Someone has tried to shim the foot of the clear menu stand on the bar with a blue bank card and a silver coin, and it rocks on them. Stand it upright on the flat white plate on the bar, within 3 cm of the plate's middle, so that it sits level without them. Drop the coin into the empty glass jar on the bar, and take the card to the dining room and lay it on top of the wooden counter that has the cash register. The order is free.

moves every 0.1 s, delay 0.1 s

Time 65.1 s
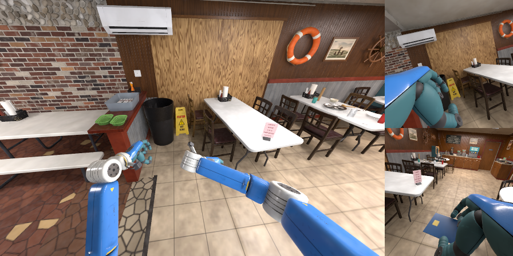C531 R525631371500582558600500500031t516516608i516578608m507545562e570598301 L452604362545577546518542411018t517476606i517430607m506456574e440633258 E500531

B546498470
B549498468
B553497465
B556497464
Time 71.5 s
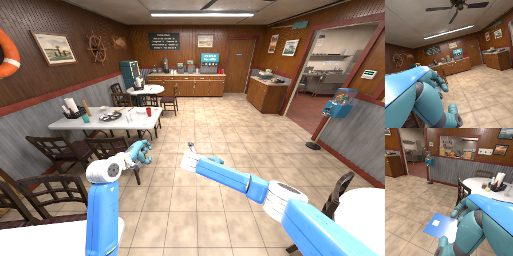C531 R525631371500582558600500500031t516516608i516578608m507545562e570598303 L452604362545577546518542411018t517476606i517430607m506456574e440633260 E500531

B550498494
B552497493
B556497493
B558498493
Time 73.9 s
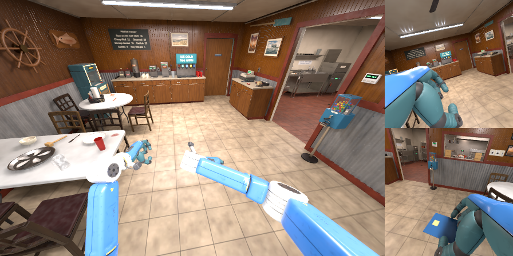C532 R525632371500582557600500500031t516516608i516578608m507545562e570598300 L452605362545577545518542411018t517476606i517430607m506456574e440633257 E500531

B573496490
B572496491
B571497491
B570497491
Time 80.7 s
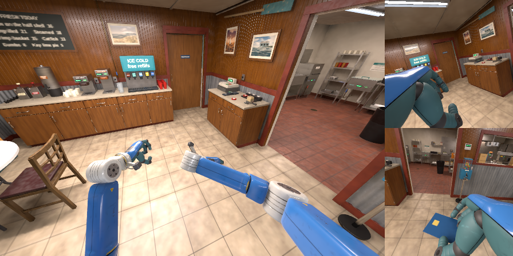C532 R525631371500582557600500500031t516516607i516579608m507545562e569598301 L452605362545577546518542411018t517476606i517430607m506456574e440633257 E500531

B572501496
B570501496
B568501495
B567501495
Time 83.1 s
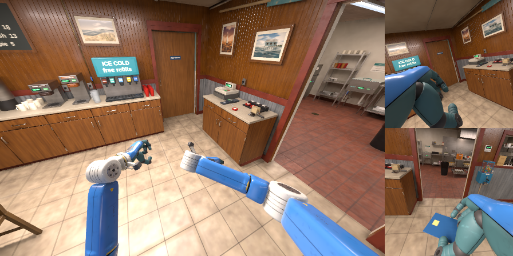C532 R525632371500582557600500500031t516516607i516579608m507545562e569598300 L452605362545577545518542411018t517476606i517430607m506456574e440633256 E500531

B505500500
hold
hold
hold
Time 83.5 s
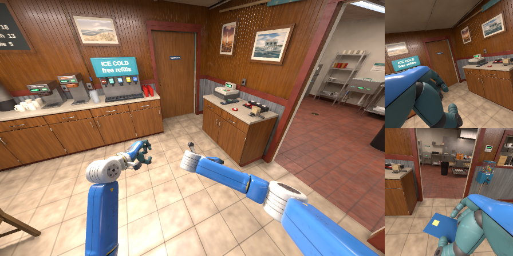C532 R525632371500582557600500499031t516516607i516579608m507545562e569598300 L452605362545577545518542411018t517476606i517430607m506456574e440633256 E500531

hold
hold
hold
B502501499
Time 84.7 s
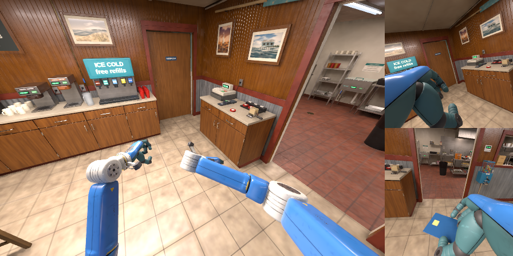C531 R525631371500582558600500500031t516516607i516579608m507545562e568598303 L452604363545577546518542411018t517476606i517430607m506456574e439633260 E500531

B544518483
B549520482
B551521481
B554522480
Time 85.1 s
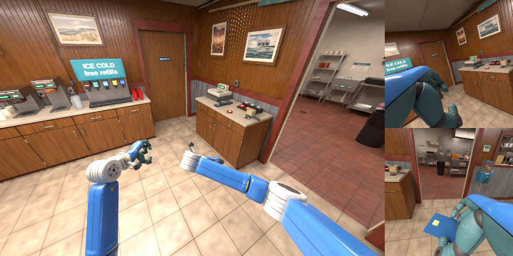C531 R525631371500582558600500500031t516516607i516579608m507545562e569598302 L452604363545577546518542411018t517476606i517430607m506456574e439633258 E500531

B558524478
B561525477
B564526476
B566526476
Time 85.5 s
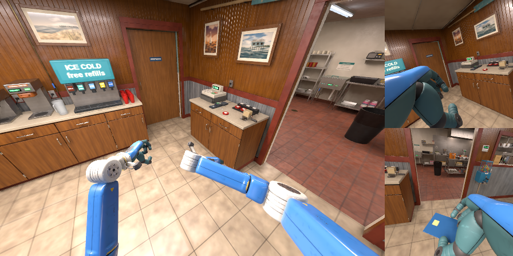C531 R525631371500582558600500500031t516516607i516579608m507545562e569598301 L452604362545577546518542411018t517476606i517430607m506456574e440633258 E500531

B567527475
B569528474
B569528474
B571528474
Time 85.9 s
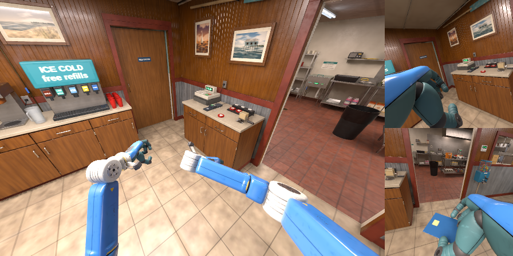C532 R525631371500582557600500500031t516516607i516579608m507545562e569598304 L452605362545577546518542411018t517476606i517430607m506456574e439633261 E500531

B570528474
B570528474
B570529474
B569528474
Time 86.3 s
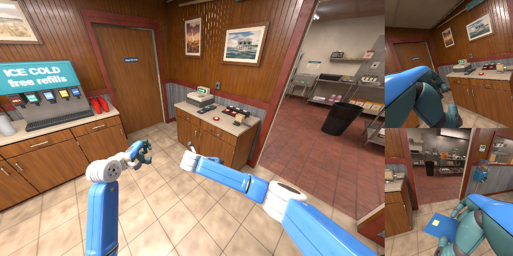C532 R525631371500582557600500500031t516516607i516579608m507545562e570598301 L452605362545577545518542411018t517476606i517430607m506456574e440633257 E500531

B568527474
B566527475
B564526476
B561525477
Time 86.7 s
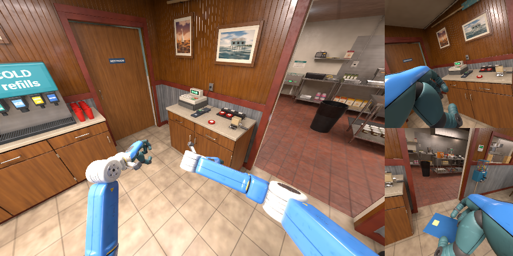C532 R525631371500582557600500500031t516516607i516579608m507545562e570598300 L452605362545577545518542411018t517476606i517430607m506456574e440633257 E500531

B558523479
B554522480
Rt501504500i500495499 B551521481
B548520482
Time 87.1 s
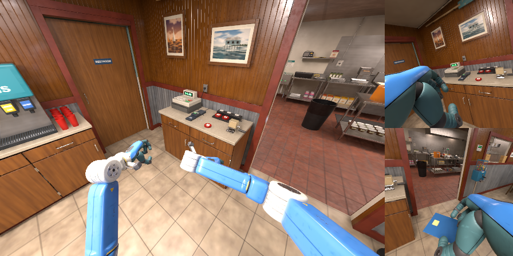C532 R525632371500582557600500500031t516516607i516579608m507545562e570598300 L452605362545577545518542411018t517476606i517430607m506456574e441633256 E500531

B544518484
B540517485
B535515487
B530513488
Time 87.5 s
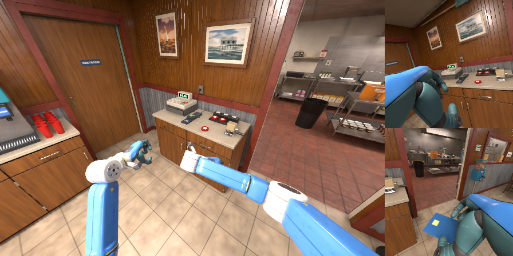C532 R525632371500582557600500500031t517516608i516578608m507545562e570598302 L452605362545577545518542411018t517476606i517430607m506456574e440633259 E500531

B526510490
B521508492
B517507494
B511505496
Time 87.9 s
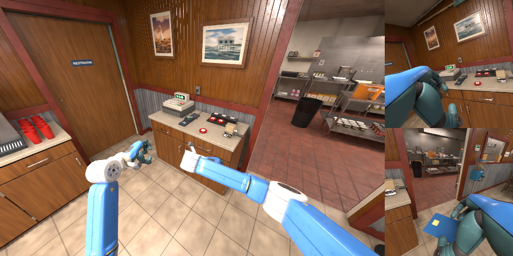C532 R526632371500582557600500500031t517516608i516578608m507545562e570598300 L452605362545577545518542411018t517476606i517430607m506456574e441633256 E500531

B506503498
hold
B504502498
B509504496
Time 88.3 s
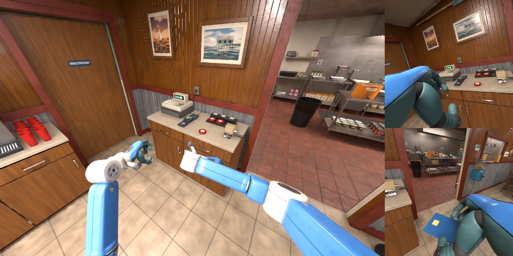C532 R525632371500582557600500499031t517516608i516578608m507545562e570598300 L452605362545577545518542411018t517476606i517430607m506456574e440633256 E500531

B515507495
B520509493
B525511491
B530513489
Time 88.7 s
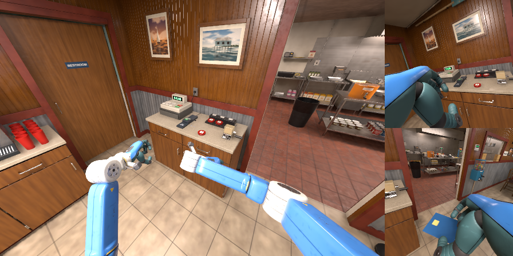C531 R525631372500582558600500500031t517516608i516578608m507545562e568598302 L452604363545577546518542411018t517476606i517430607m506456574e439634259 E500531

Rt499504499 B534515488
B539516486
B543518484
B547520483
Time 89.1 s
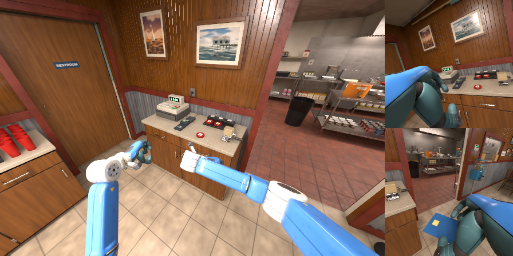C531 R525631371500582558600500500031t516516608i516578608m507545562e569598301 L452604362545577546518542411018t517476606i517430607m506456574e440633258 E500531

B550522482
B554522481
B558524479
B560525479
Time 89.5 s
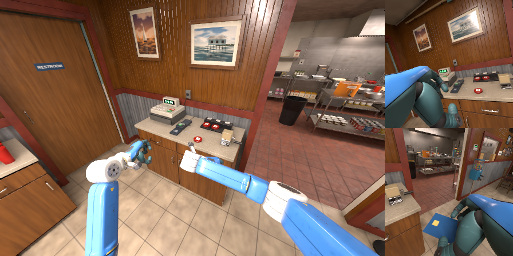C531 R525631371500582558600500500031t516516608i516578608m507545562e569598301 L452604362545577546518542411018t517476606i517430607m506456574e439633258 E500531

B562527478
B564527477
B567528475
B568528475
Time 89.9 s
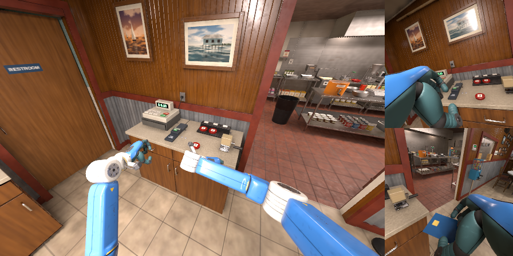C531 R525631371500582557600500500031t516516608i516578608m507545562e569598301 L452605362545577546518542411018t517476606i517430607m506456574e440633257 E500531

B569529475
B570529475
B571529475
B570529475
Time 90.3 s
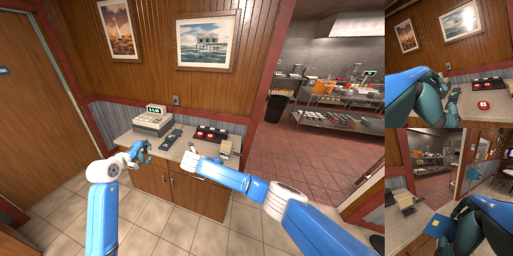C531 R525631371500582557600500500031t516516608i516578608m507545562e570598301 L452605362545577546518542411018t517476606i517430607m506456574e440633257 E500531

B568529476
B568529476
B567528476
B565527476
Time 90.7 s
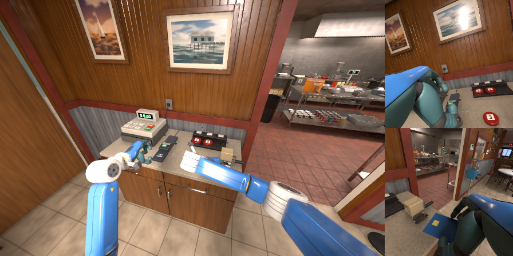C532 R525632371500582557600500500031t516516608i516578608m507545562e570598300 L452605362545577545518542411018t517476606i517430607m506456574e440633257 E500531

B562526477
B561525478
B559525479
B556524480
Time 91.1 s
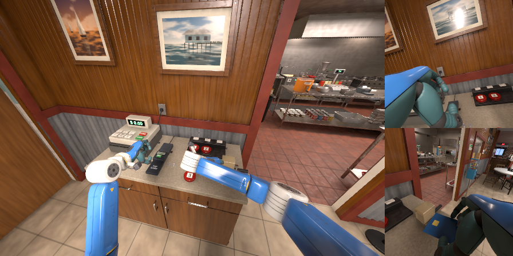C532 R525631371500582557600500500031t516516608i516578608m507545562e570598300 L452605362545577545518542411018t517476606i517430607m506456574e440633257 E500531

B552522481
B548520483
B544519484
B539517486
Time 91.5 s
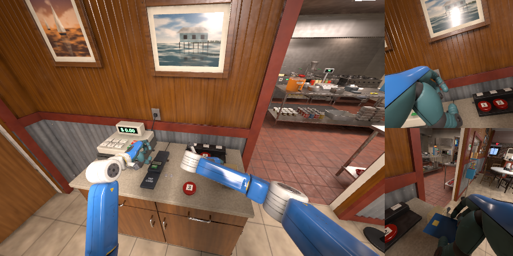C532 R525632371500582557600500500031t516516608i516578608m507545562e570598300 L452605362545577545518542411018t517476606i517430607m506456574e441633256 E500531

B536515487
B531513489
B527512490
B521509492
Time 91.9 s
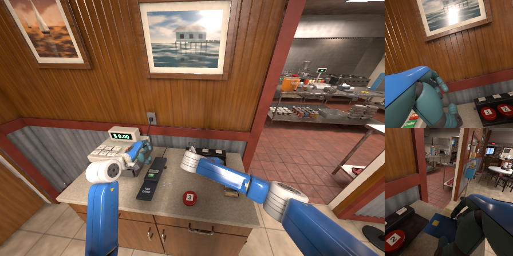C532 R525631371500582557600500500031t516516608i516578608m507545562e570598300 L452605362545577545518542411018t517476606i517430607m506456574e440633257 E500531

B516507494
B511505496
B506503498
hold
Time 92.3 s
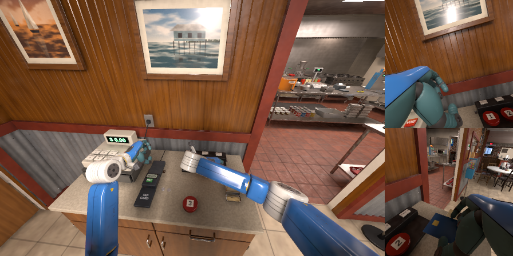C532 R525632370500582557600500499031t516516608i516578608m507545562e570598300 L452605362545577545518542411018t517476606i517430607m506456574e440633256 E500531

hold
hold
hold
hold
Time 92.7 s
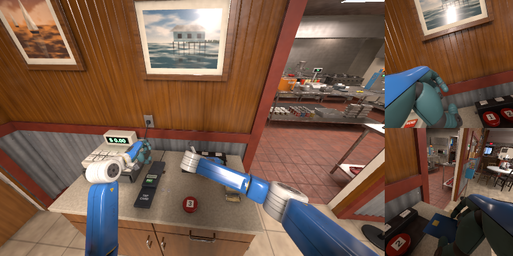C531 R525631371500582557600500499031t516516608i516578608m507545562e570598301 L452604362545577546518542411018t517476606i517430607m506456574e440633257 E500531

hold
hold
hold
hold
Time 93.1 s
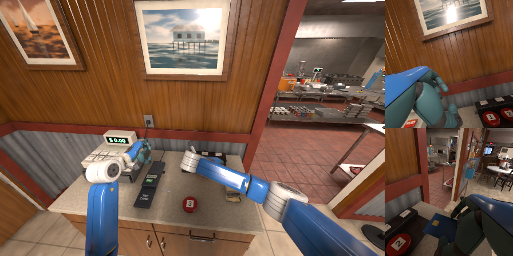C532 R525632371500582557600500500031t516516608i516578608m507545562e569598301 L452605362545577546518542411018t517476606i517430607m506456574e440633257 E500531

R501506497
R502515496
R503529493
R504538491
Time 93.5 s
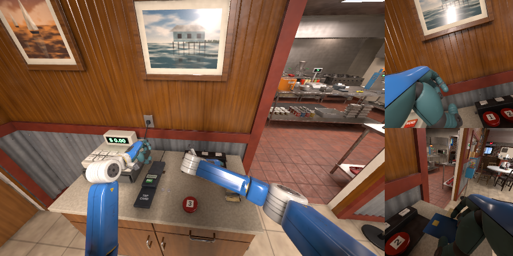C532 R525636370500582558600500500031t516516608i516578608m507545562e569599300 L452605362545577546518542411018t517476606i517430607m506456574e440633257 E500531

R504547490e499517487
R504551489e497518486
R504552489e493526479
R504552489e488534471
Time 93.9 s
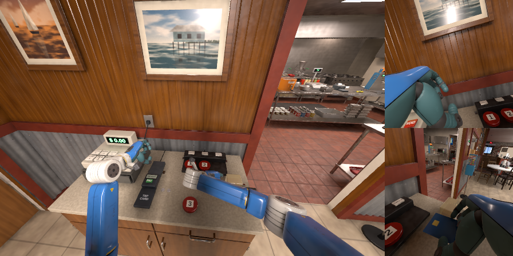C532 R527652367500582557600500499031t516516608i516578608m507545562e569606295 L452605362545577546518542411018t517476606i517430607m506456574e440633257 E500531

R503550490e483534468
R503548492e480529470
R502542494e481519479
R502540495e484510488
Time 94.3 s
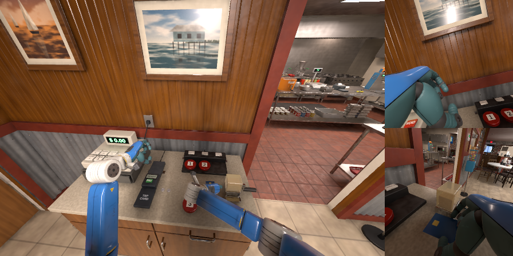C532 R528675364500582557600500499031t516516608i516578608m507545562e563619283 L452605362545577546518542411018t517476606i517430607m506456574e440633257 E500531

R501537497
R501535498
R501527499
R500518499
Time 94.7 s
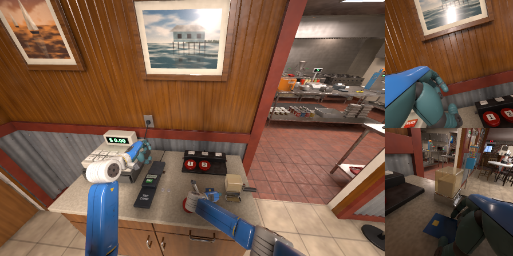C532 R528689363500582557600500499031t516516608i516578608m507545562e556622280 L452605362545577546518542411018t517476606i517430607m506456574e440633257 E500531

R500508499
hold
R501499499
hold
hold
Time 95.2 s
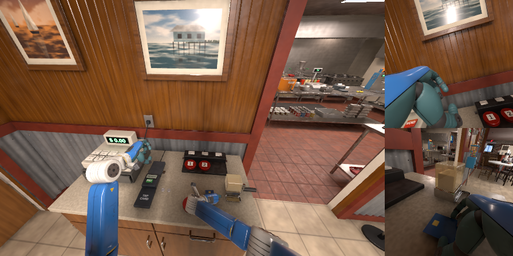C532 R528694363500582557600500500031t516516608i516578608m507545562e553622280 L452605362545577546518542411018t517476606i517430607m506456574e440633257 E500531

R500499499
R500502499
R500504499
R501505499
R501505499
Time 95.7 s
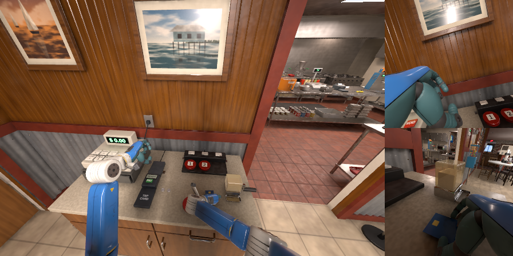C532 R528696363500582557600500499031t516516608i516578608m507545562e552622280 L452605362545577546518542411018t517476606i517430607m506456574e440633257 E500531

R501505499
R500504499
R501498499
R501498499
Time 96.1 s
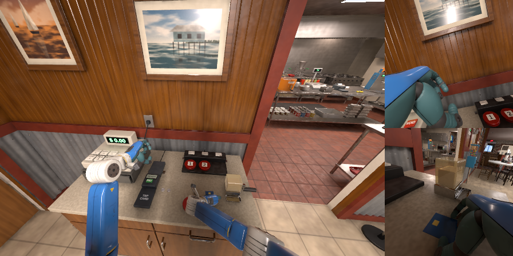C531 R528698363500582558600500500031t516516608i516578608m507545562e550621280 L452605362545577546518542411018t517476606i517430607m506456574e440633257 E500531

hold
hold
hold
hold
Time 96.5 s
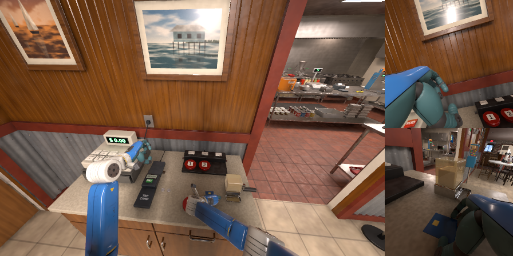C532 R528697363500582557600500500031t516516608i516578608m507545562e550621280 L452605362545577546518542411018t517476606i517430607m506456574e440633257 E500531

R500498498t499504499i501496499
R500497499t499502500i500498500
R500496499t500499501i500500501
R501496499i499501502
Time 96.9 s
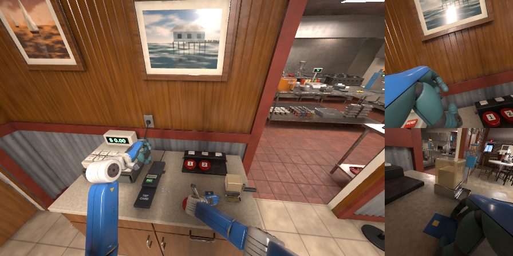C532 R528697363500582557600500500031t515516608i516578609m507545562e551622280 L452605362545577546518542411018t517476606i517430607m506456574e440633257 E500531

R501496499t500498503i499503504
R501495499t500496506i500506508m500499504
R501488498t500494508i500504507m500499506
R501481496i500504506
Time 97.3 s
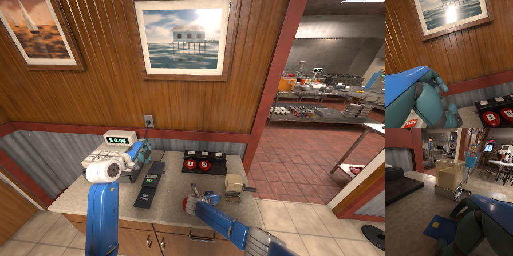C532 R528696363500582557600500500035t515513611i515582613m507545563e551622280 L452605362545577546518542411018t517476606i517430607m506456574e440633257 E500531

R501472490t500494509i500504509m500500506
R501465482t500494508m500500506
R501458474t500496506i500502505
R500453469t501499502i500502501e523510480
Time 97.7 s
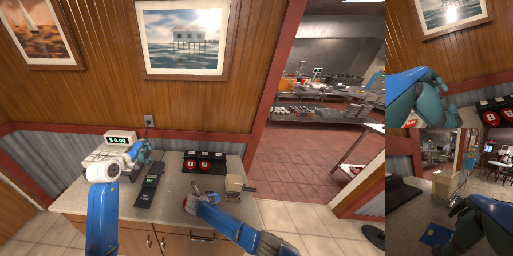C532 R528686359500582557600500500046t516505622i515589624m507544571e559623277 L452605362545577545518542411018t517476606i517430607m506456574e440633257 E500531

R500453468t502500501m500500501e514514474
R500457471t501499500e505514472
R501467478t499499500e499511477
R500477485t498499500e498506486
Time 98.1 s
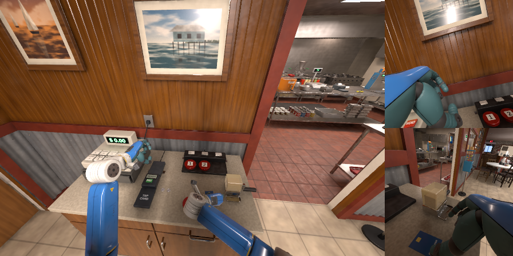C531 R528667347500582557600500500048t517504624i515590625m507544574e566628268 L452604362545577546518542411018t517476606i517430607m506456574e440634257 E500531

R500489493
hold
hold
hold
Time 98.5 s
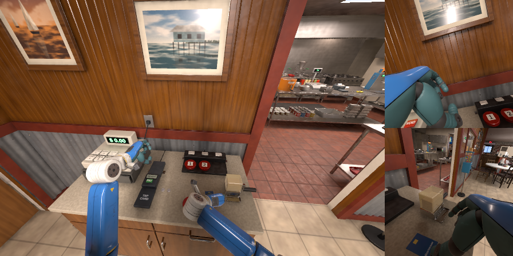C531 R528663344500582557600500500049t515503624i515590625m507544574e566630264 L452605362545577546518542411018t517476606i517430607m506456574e440633257 E500531

hold
hold
hold
R499499498
hold
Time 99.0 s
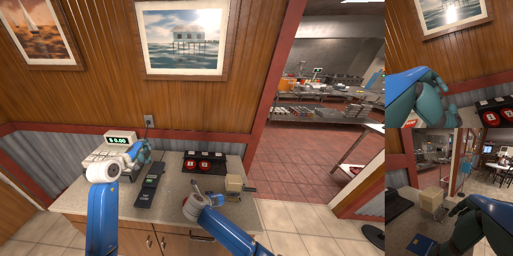C531 R528663345500582557600500500049t515503624i515590625m507544574e566630264 L452605362545577546518542411018t517476606i517430607m506456574e440633257 E500531

hold
hold
R500498499
hold
